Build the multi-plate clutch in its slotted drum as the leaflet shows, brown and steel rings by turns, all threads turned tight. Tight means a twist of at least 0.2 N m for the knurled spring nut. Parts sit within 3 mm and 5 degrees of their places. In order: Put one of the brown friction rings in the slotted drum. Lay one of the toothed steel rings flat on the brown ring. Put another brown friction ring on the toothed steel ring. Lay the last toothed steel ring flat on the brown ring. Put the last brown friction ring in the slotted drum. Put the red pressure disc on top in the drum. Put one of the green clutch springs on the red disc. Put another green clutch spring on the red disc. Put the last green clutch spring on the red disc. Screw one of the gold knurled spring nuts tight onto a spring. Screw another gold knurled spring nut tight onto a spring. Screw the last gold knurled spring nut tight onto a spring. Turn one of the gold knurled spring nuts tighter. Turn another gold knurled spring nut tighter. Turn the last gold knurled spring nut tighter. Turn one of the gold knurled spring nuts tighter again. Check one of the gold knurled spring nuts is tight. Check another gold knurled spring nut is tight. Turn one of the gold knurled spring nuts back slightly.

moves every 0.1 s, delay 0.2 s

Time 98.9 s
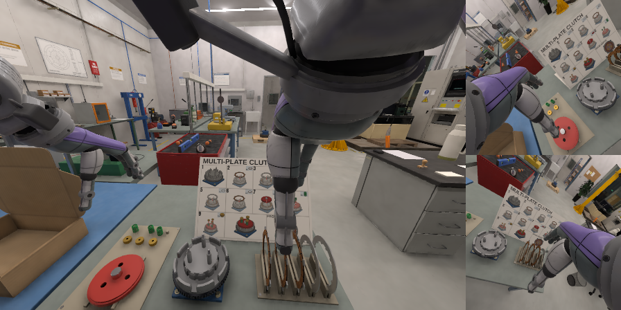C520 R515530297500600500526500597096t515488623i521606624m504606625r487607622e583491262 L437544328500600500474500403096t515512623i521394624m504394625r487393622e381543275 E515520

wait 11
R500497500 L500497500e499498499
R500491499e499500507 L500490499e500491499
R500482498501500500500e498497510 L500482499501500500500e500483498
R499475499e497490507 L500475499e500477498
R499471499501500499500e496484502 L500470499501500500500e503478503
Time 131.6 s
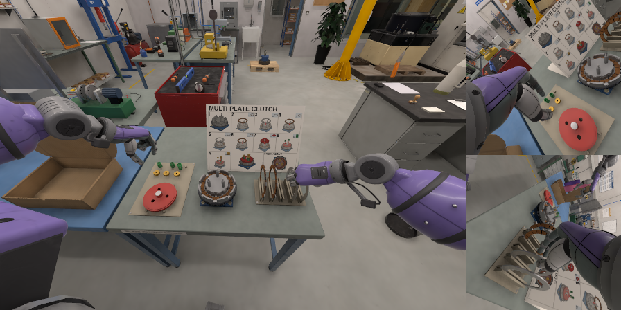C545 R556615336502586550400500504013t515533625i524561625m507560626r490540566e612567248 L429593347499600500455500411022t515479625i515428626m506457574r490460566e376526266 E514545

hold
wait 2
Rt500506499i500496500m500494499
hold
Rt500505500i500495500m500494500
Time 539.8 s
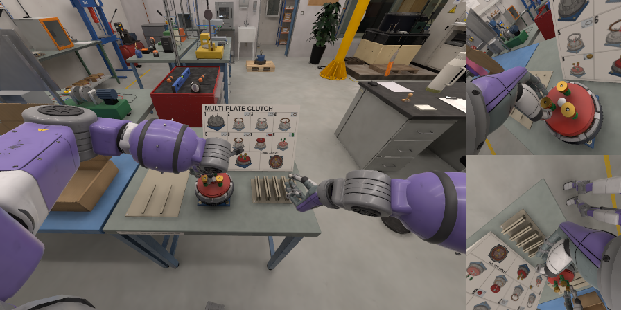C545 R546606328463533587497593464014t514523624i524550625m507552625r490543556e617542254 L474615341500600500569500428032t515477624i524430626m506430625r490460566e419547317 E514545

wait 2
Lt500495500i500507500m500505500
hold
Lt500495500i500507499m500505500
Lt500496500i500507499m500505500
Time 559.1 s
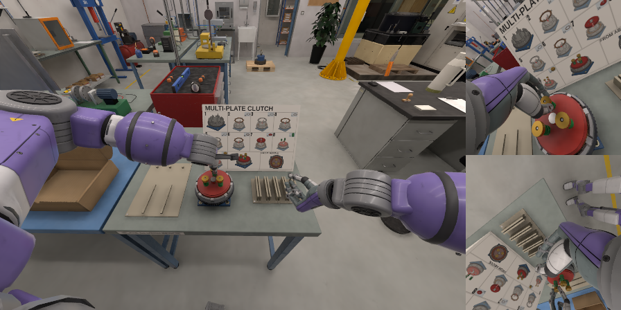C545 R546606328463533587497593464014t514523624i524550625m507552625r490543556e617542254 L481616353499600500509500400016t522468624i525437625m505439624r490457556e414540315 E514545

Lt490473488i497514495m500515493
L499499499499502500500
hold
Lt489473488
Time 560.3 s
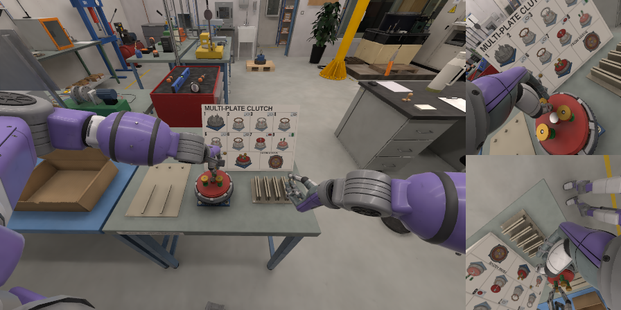C545 R546606328463533587497593464014t514523624i524550625m507552625r490543556e617542254 L482616352500600500474500404012t519466623i524444624m506435625r490457556e407538311 E514545

L493499501500514501500m500519491
L493499502500511501500
Lt500477490i498507497m500517493
hold
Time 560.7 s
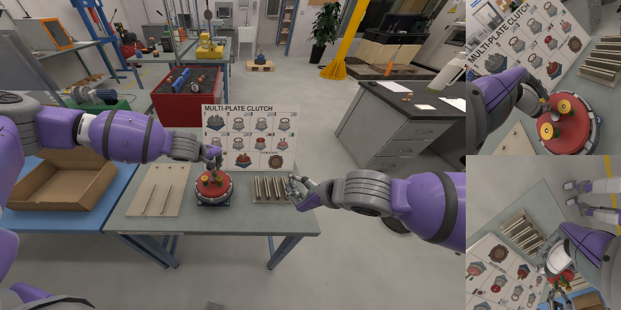C545 R546606328463532587497593464014t514523624i524550625m507552625r490543556e617542254 L482616352500600500454501411009t519464622i523446623m505435625r490457556e404537309 E514545

hold
Lt495481491i499510496m500521491
Lt497491496i499505498m500511496
L493500504499499501500t500501500i499500500m499500500
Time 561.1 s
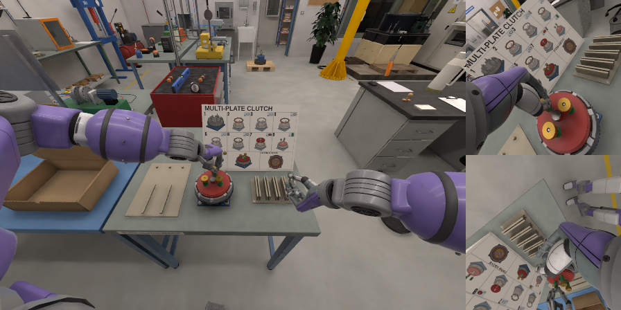C545 R546606328463532587497593464014t514523624i524550625m507552625r490543556e617542254 L482616352501600501449501414003t523458621i522446623m505435626r490457556e404536309 E514545

Lt499501500i500498500m499499500
Lt499501500i500498500m500498500
Lt498501500m500498500
Lt498502500i499498500m500498499
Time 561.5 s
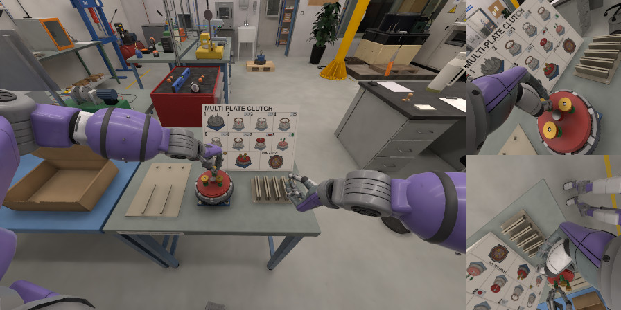C545 R546606328463532587497593464014t514523624i524550625m507552625r490543556e617542254 L482616352500600500448500414007t524461621i523444623m505433626r490457556e404536309 E514545

Lt494512502i500491501m500494499r500501504
L495501503t491516502i500487501m501496499r500501505
Lt488517502i500487501m501499500r500501505
L498501501500499500500t492510501i500494501m501502500r500501505
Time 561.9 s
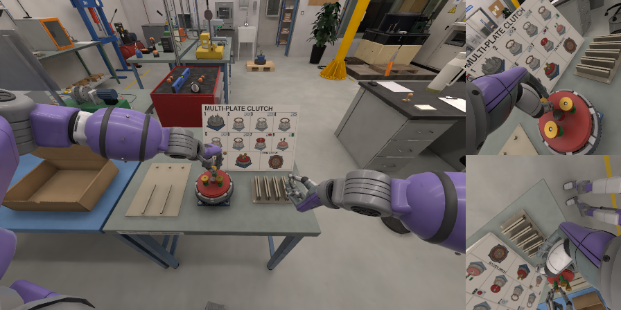C545 R546606328463533587497593464014t514523624i524550625m507552625r490543556e617542254 L481615352500600500449500414020t523468623i523437624m505429626r490458558e404536309 E514545

Lt498501501i500499501r500501505
Lt501497501
L500499501500498500500i500502500
L500496501500496500500t501498500
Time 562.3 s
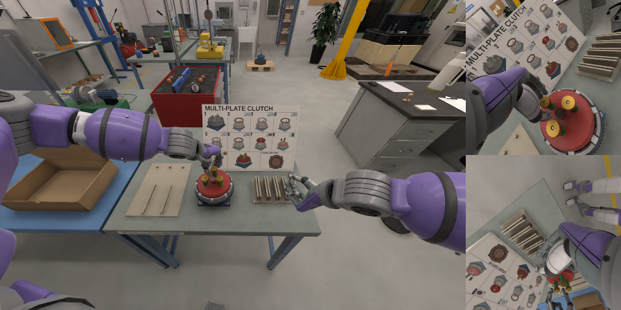C545 R546606328463533587497593464014t514523624i524550625m507552625r490543556e617542254 L481616353500600500450500414035t513479624i523429625m506430625r490459565e404536309 E514545

L500492500500491500500
L501487498500486500500
L502486495500478500500e508496507
L505486491500471500500e516497512
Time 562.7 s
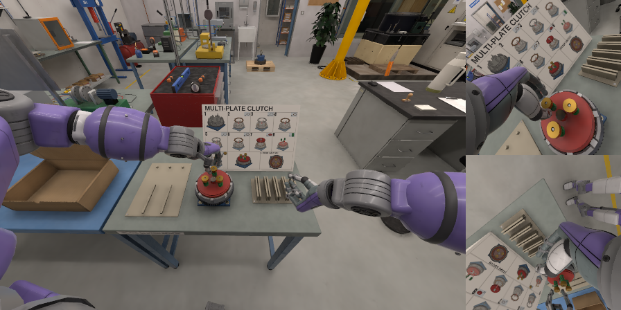C545 R546606328463533587497593464014t514523624i524550625m507552625r490543556e617542254 L481614353500600500458500409032t515476625i523430625m506430625r490459566e404536309 E514545

L508490487500465500500e526501518
L511493483500460501500e536506522
L511500481500458501500e543510523
L511503481500457501500e546514521
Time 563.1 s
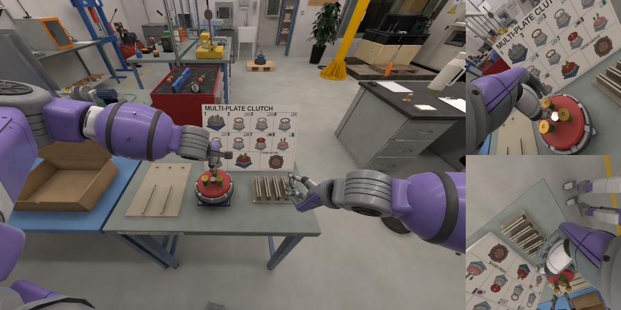C545 R546606328463533587497593464014t514523624i524550625m507552625r490543556e617542254 L483609349501600500499500400032t515476625i523430625m506430625r490459566e409535313 E514545

L509508485500461501500e542516516
L506512490500467501500e534517511
L503513495500476500500
L501513498500485500500
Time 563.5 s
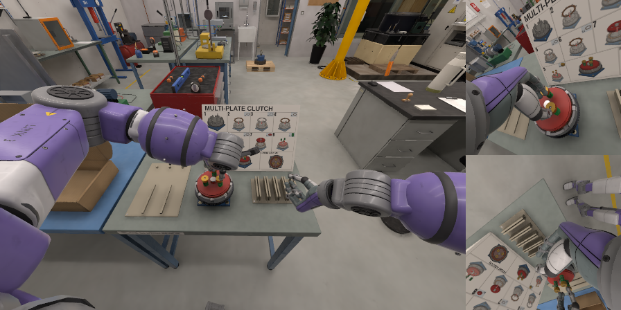C545 R546606328463533587497593464014t514523624i524550625m507552625r490543556e617542254 L487610342500600500554500416032t515476625i523430625m506430625r490459566e426541321 E514545

L500510499500492500500
L500507500
L500504500
hold
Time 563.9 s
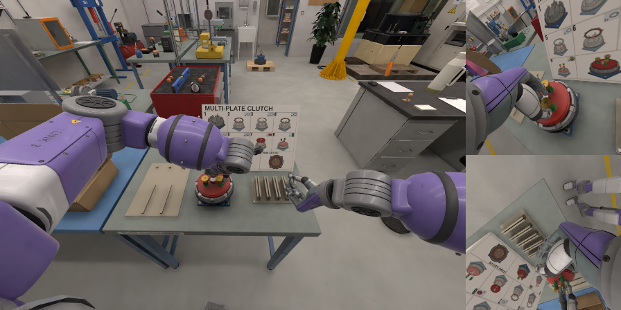C545 R546606328463533587497593464014t514523624i524550625m507552625r490543556e617542254 L487615341500600500569500428032t515476625i523430625m506430625r490459566e433546322 E514545

hold
Lt500497500i500503500m500503500
Lt500495500i500505500m500505500
Lt500495500m500505500
Lt500495500i500505500m500505500
Lt501500500i500505500m500505500
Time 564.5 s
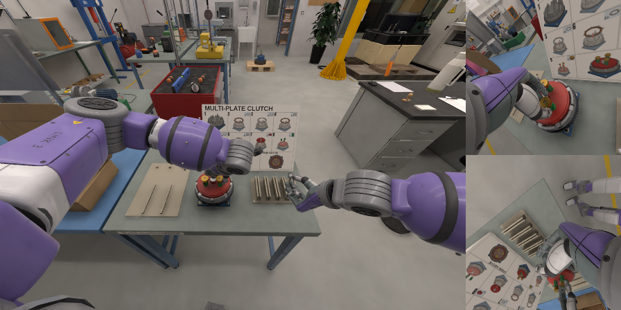C545 R546606328463533587497593464014t514523624i524550625m507552625r490543556e617542254 L487616341500600500569500428027t515474625i523433625m506432625r490459566e433546322 E514545

Li500501500m500505500
Lt501492498i500503499m500503499
Lt502478493i499508497m499507496r500500498
Lt503468488i498514495m499512493r500500497
Lt504467487i498515495m499514493
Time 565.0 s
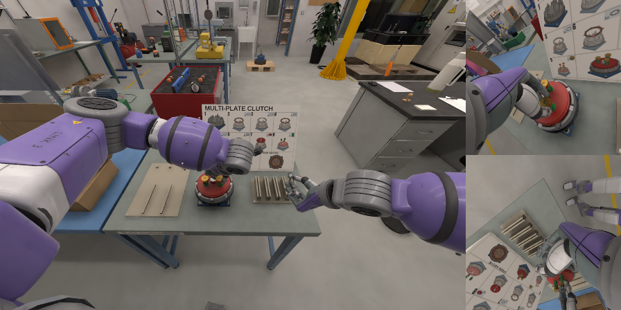C545 R546606328463533587497593464014t514523624i524550625m507552625r490543556e617542254 L487616341500600500569500428020t515472625i524437625m506437626r490459566e433546322 E514545

L500500500i498515494m500515493r500500497
L500500500500503500500r500500497
L501500500500507501500
L501500500500510500500r500500497
L501500500500510500500
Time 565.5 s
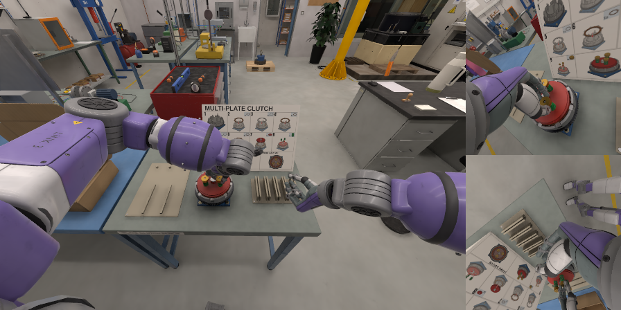C545 R546606328463533587497593464014t514523624i524550625m507552625r490543556e617542254 L487616341500600500568500427017t515470624i525438625m507438625r490459561e433546322 E514545

L502500501500510500500
L502500501500510500500t501469487i496516495r500499498
L502500501500510500500
L502500500500510500500
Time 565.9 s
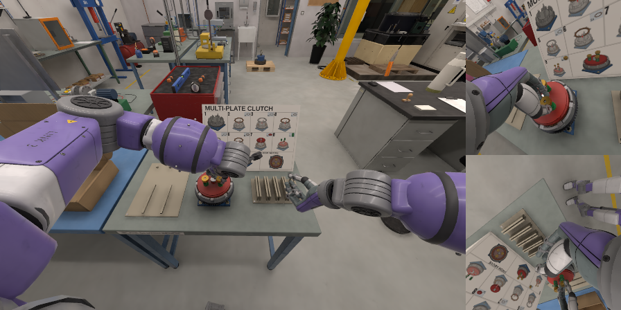C545 R546606328463533587497593464014t514523624i524550625m507552625r490543556e617542254 L487616341499600500558500418017t517469624i525437625m507438625r490459558e431545322 E514545

L502500500500511500500i498517494m499513494r500499499
L503500500500511499500
L503500500500510499500t497470487r499499499e494494499
L503500500500511500500
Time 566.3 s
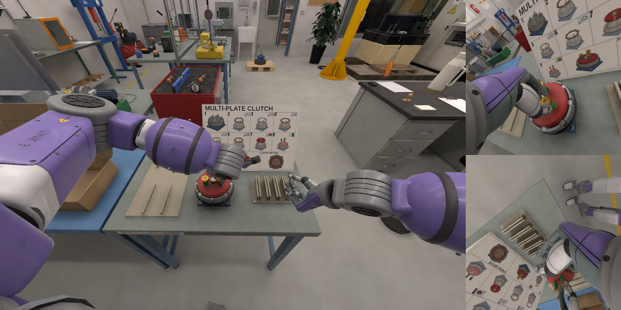C545 R546606328463533587497593464014t514523624i524550625m507552625r490543556e617542254 L487616341499600500546501411017t519469624i523436626m506439625r490458557e428544321 E514545

L503500500500511500500
L503500500499511500500
Lt493471487
L504500500500504499500
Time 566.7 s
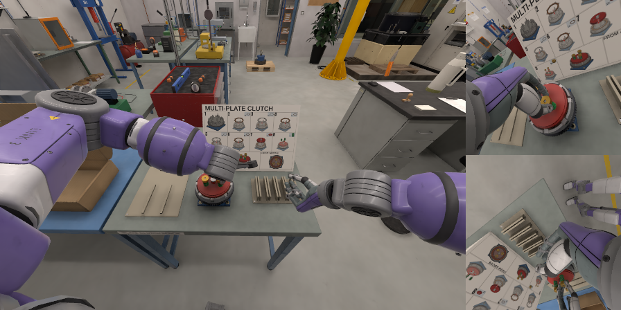C545 R546606328463533587497593464014t514523624i524550625m507552625r490543556e617542254 L487616341499600500534501406016t521469624i524436626m506439624r489457556e425542320 E514545

hold
Lt491471487m500511495
hold
L504500500500505500500t489471487
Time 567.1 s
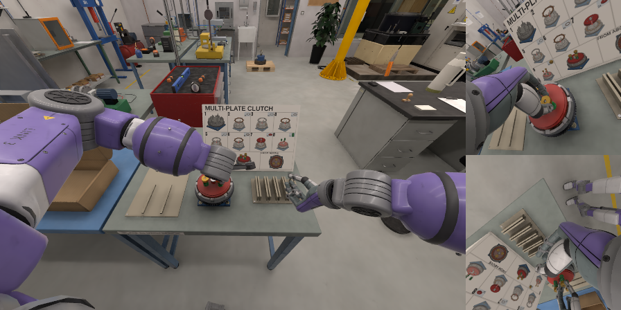C545 R546606328463533587497593464014t514523624i524550625m507552625r490543556e617542254 L487616341499600500529500404016t521468624i524435626m506440624r489457556e424542320 E514545

L504500500500509500500
L503500500500512499500
L503500500500512499500t488471487
L503500500500511500500
L504500501500511500500
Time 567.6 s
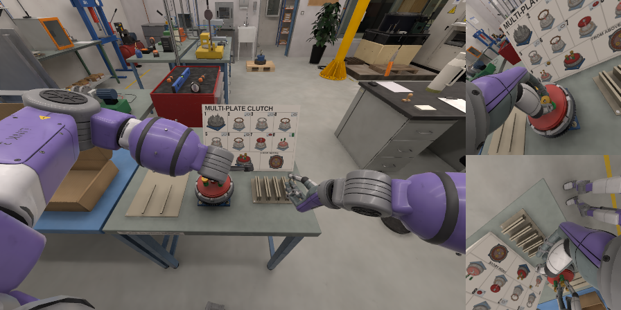C545 R546606328463533587497593464014t514523624i524550625m507552625r490543556e617542254 L487616341499600500520500402016t521468624i524436626m505439624r489457556e422541319 E514545

L505500500499512499500t505475490i496522492m500511495
L506499497499511499500t515484495i497518494m500511495e494494497
L505500495499507500500t515488497e498495499
Lm499512495e500498500
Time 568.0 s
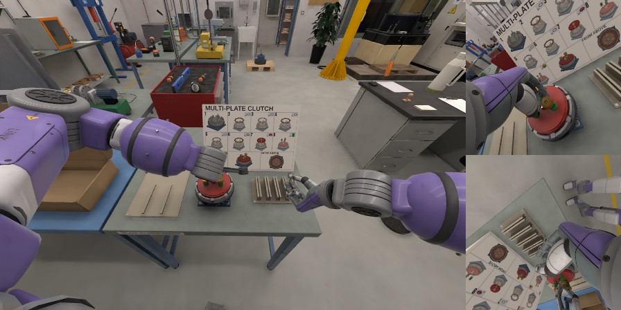C545 R546606328463533587497593464014t514523624i524550625m507552625r490543556e617542253 L487616342499600501506501400000t502450616i524440625m506443623r489457556e418540317 E514545

L504502494499502499500t513489496i497516494m498514494
Li497517494m499515493
L504502494t513489495m500516492
Lt511489495
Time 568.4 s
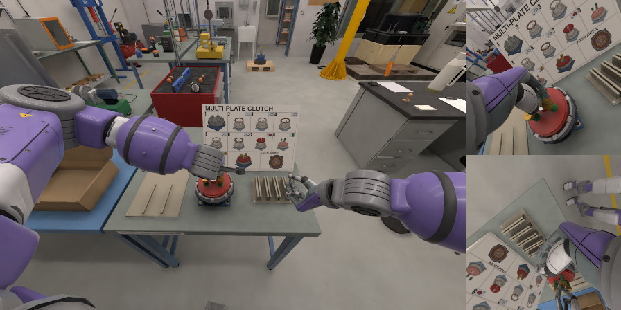C545 R546606328463533587497593464014t514523624i524550625m507552625r490543556e617542254 L487615342499600501501501400000t504446616i524441625m505442625r489457556e417539317 E514545

Lt509499500i497509496m498507495r501501502
L504502494t504518506i498495499m499494499r501501505
Lt505530507i500487500m500485500r501503507
Lt510534509i501487500m500484501r500502507
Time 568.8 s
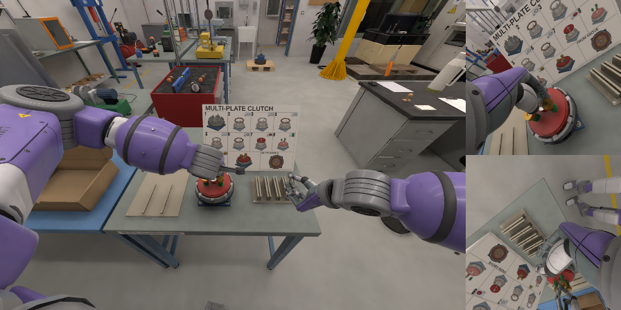C545 R546606328463533587497593464014t514523624i524550625m507552625r490543556e617542254 L487615342499600501501501400000t505447616i525442625m507443625r489457556e417539317 E514545

Lt512540508i500487500r500501505
Lt516537506i499494500r500500503
Lt513526501
Lt502500500
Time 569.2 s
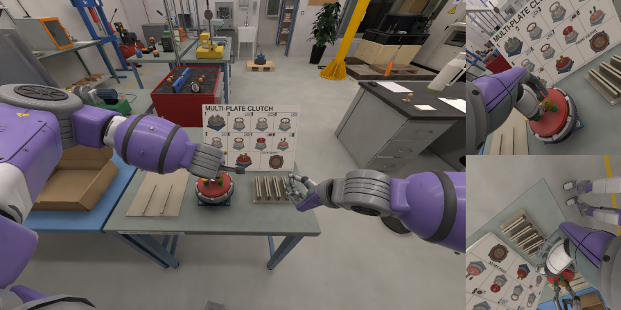C545 R546606328463533587497593464014t514523624i524550625m507552625r490543556e617542254 L488615342500600501500501400028t508470622i525428625m507427625r490460564e417539317 E514545

Lt497490500
Lt496488500
hold
hold
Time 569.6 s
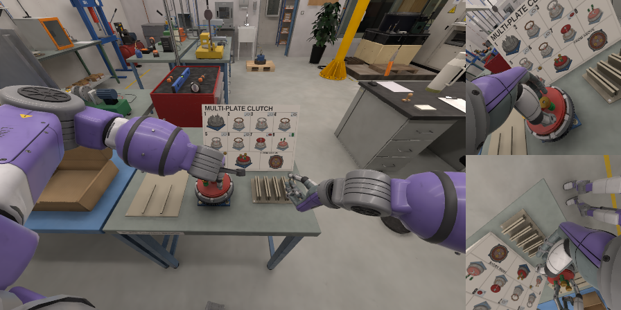C545 R546606328463533587497593464014t514523624i524550625m507552625r490543556e617542254 L488616341500600500500500400047t517487624i524425625m507426625r490460566e417539317 E514545

hold
hold
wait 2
L500497501
L499492501
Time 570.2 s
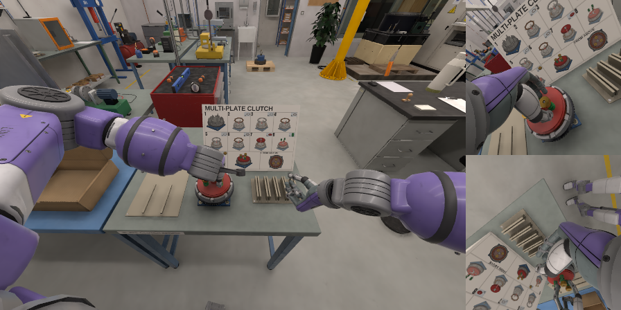C545 R546606328463533587497593464014t514523624i524550625m507552625r490543556e617542254 L488616341500600500500500400040t516481624i524425625m507426625r490460566e417539317 E514545

L498485500
L495479500500501500500
L485477501500502500500
L474478502500504500500e470484482
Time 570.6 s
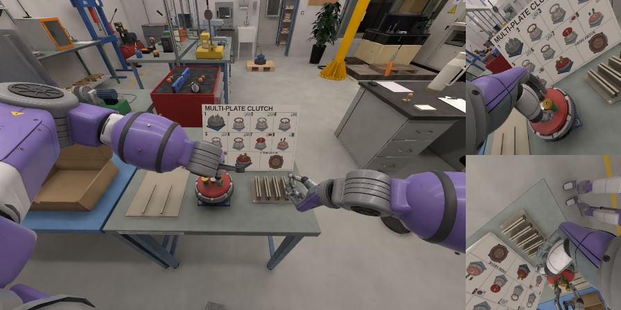C545 R546606328463533587497593464014t514523624i524550625m507552625r490543556e617542254 L487612341500600500500500400040t516481624i524425625m507426625r490460566e416538316 E514545

L460481504500505500500
L450484504499507500500
L446486504499507500500
L444487504500507500500
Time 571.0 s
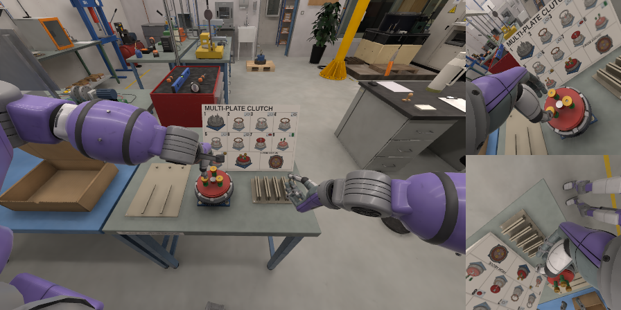C545 R546606328463533587497593464014t514523624i524550625m507552625r490543556e617542254 L474603342500600500494500400040t516481624i524425625m507426625r490460566e404532309 E514545

L443487505500508500500
L444486505500508500500
L448487505500507501500
L455489504500506501500
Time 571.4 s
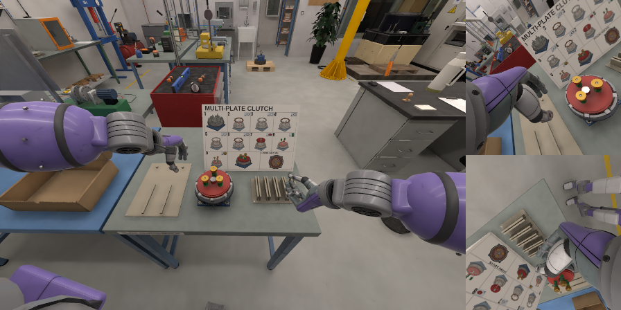C545 R546606328463532587497593464014t514523624i524550625m507552625r490543556e617542254 L452597344500600500483500402040t516481624i524425625m507426625r490460566e384533286 E514545

L466492503500505500500
L479495502500503500500
L490498501
hold
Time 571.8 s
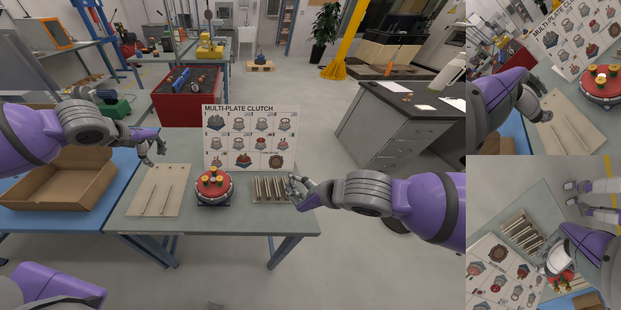C545 R546606328463532587497593464014t514523624i524550625m507552625r490543556e617542254 L435593346500600500475500403040t515481624i524425625m507426625r490460566e377535269 E514545

hold
L500500500
hold
hold
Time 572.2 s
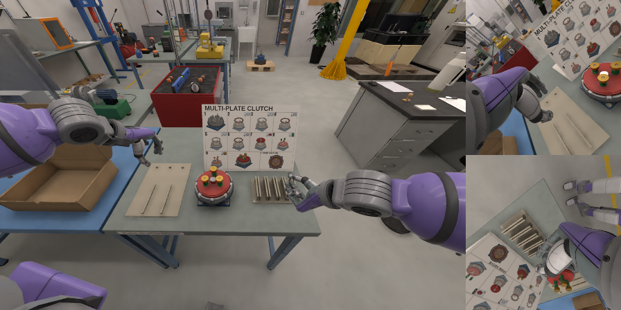C545 R546606328463533587497593464014t514523624i524550625m507552625r490543556e617542254 L433593346500600500475500403040t515481624i524425625m507426625r490460566e376536267 E514545

hold
hold
hold
hold
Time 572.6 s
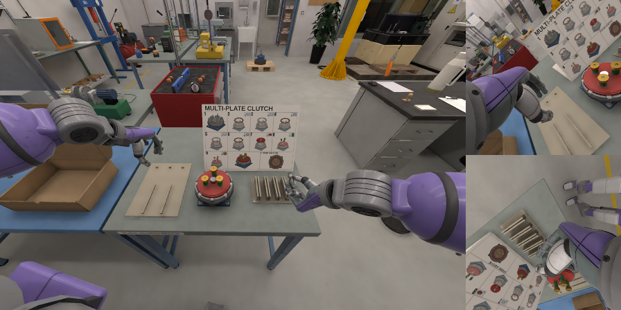C545 R546606328463533587497593464014t514523624i524550625m507552625r490543556e617542254 L433593346500600500475500403040t515481624i524425625m507426625r490460566e376536267 E514545

done
